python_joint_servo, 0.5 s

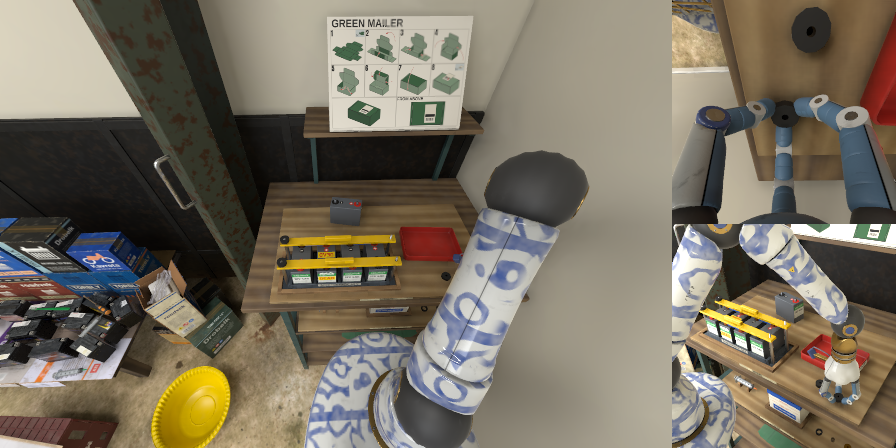R joints 26 31 -20 112 16 41 -24, 376 -286 880, -1 0 -100, 85 -53 -1, 21, tips 0 -18 146, 17 10 146, -16 9 146. Torso joints 526. Base. Camera 20 148 1549, 67 -2 -74, -4 -100 0
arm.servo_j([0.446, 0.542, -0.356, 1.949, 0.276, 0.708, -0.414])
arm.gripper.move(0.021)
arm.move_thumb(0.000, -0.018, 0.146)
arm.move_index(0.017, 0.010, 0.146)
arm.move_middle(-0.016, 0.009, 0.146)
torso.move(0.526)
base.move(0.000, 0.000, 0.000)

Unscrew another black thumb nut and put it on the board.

arm.servo_j([0.446, 0.546, -0.352, 1.956, 0.277, 0.693, -0.418])
arm.gripper.move(0.006)
arm.move_thumb(0.000, -0.012, 0.143)
arm.move_index(0.006, 0.005, 0.141)
arm.move_middle(-0.006, 0.006, 0.142)
